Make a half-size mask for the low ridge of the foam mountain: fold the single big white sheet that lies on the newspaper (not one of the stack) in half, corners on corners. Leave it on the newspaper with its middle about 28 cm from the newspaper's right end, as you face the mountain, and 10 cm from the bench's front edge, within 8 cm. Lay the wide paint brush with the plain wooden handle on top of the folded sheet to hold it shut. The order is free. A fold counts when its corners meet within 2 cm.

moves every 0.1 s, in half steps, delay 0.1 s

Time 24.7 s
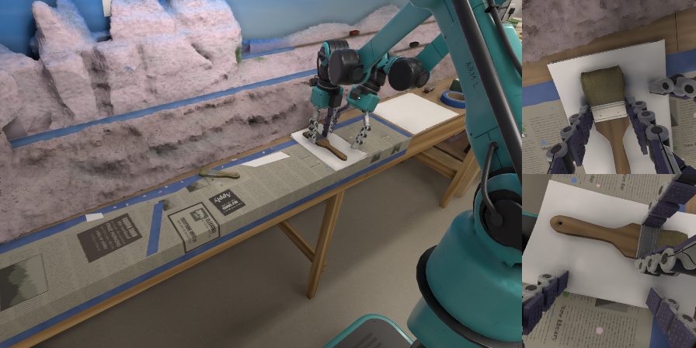C539 R571637469465591476443500582101e624508426 L552634468500600500583500557044e569512385

hold
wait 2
L498498496
hold
hold
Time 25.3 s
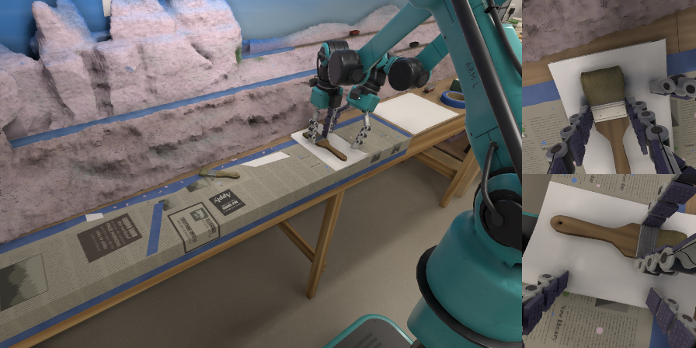C539 R571637469465591476443500582101e624508426 L552634467500600500582500557044e569512385

hold
L499498498500500500518
hold
hold
hold
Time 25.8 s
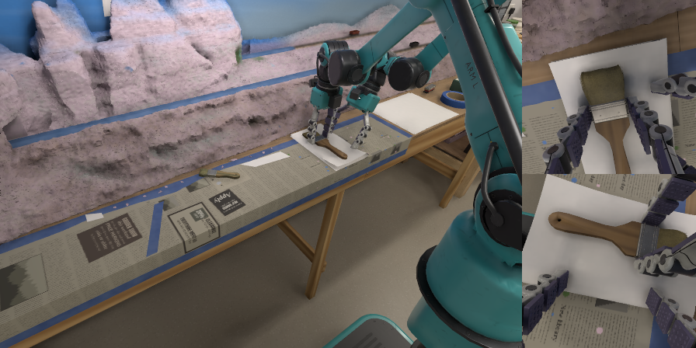C539 R571637469465591476443500582101e624508426 L552634467500600500582500557063e569512385

R499502498500500500507 L499494498500500500509
R500478500 L499470498
R504446500 L498438495
R518408501 L490404482
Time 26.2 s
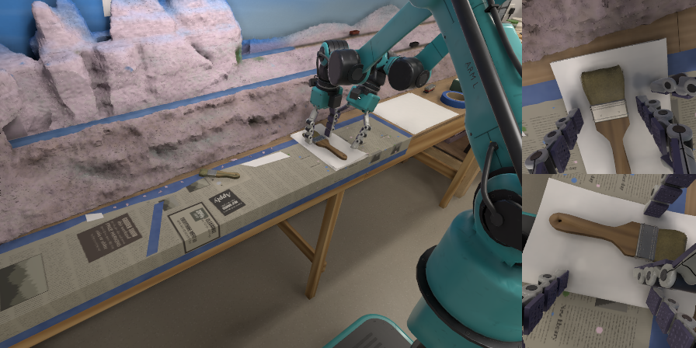C539 R571636470466591476443500582108e625506425 L551632468500600500582500557071e569509384

R534382503 L480382465
R551372506 L472374451
R556374508 L468376446
R552394510 L470396452
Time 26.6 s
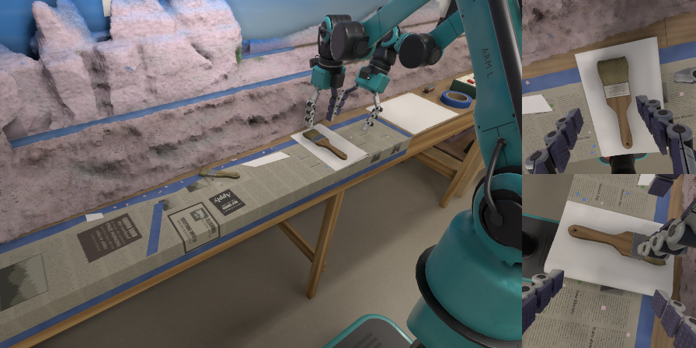C539 R577616471466591476443500582108e634493415 L548612462500600500582500557071e569497372

R541418508 L475420463
R526450504 L483452477
R512474501
L498492496
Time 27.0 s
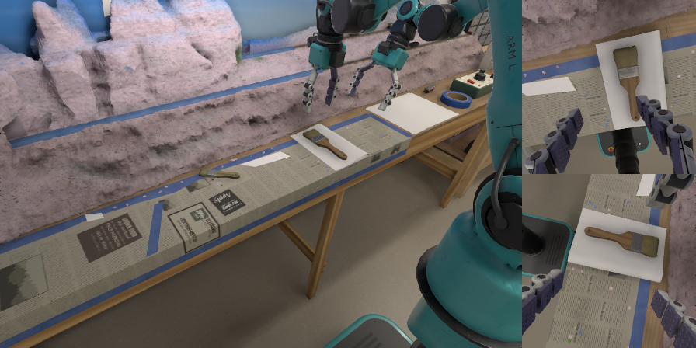C539 R584604472465591476443500582108e638488409 L544599456500600500582500557071e570491365

hold
L501496497
hold
hold
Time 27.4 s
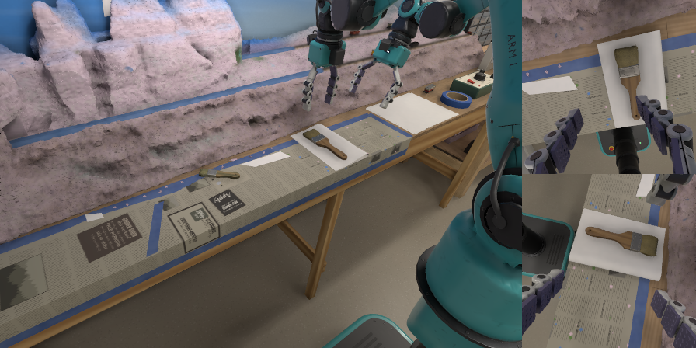C539 R584603473465591476443500582108e639488409 L544599456500600500582500557071e570491365

hold
L500496496
hold
hold
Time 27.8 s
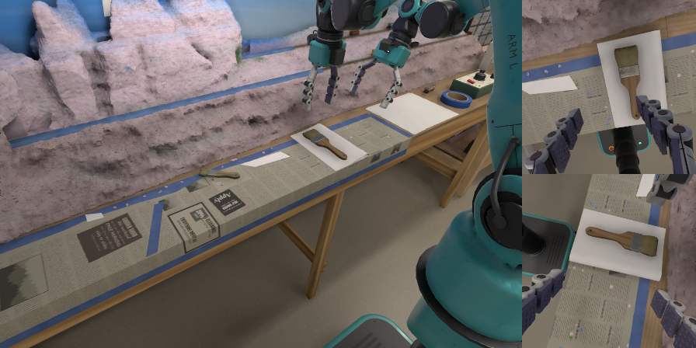C539 R584603473465591476443500582108e639488409 L544599456500600500582500557071e570491365

hold
hold
hold
hold
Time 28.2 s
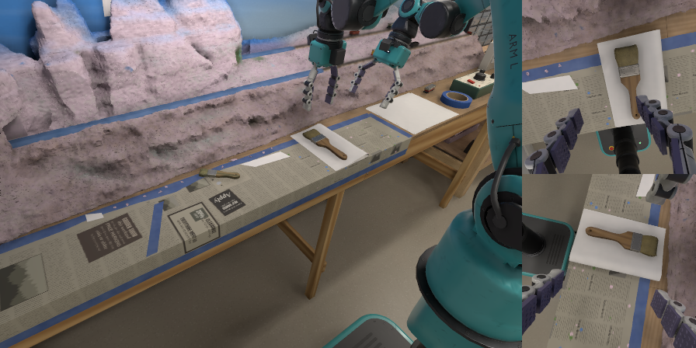C539 R584603473465591476443500582108e639488409 L544599456500600500582500557071e570491365

done
